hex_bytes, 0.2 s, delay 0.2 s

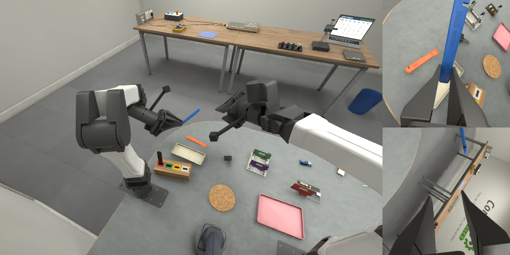R 109 412 432, -28 50 82, -62 -75 25, 43. L -46 482 457, 81 58 -6, 13 -27 -95, 17. Camera 643, 0 75 66, 100 0 0

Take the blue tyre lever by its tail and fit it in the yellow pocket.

85A8428A97E18317B36D3800800800800800800D65
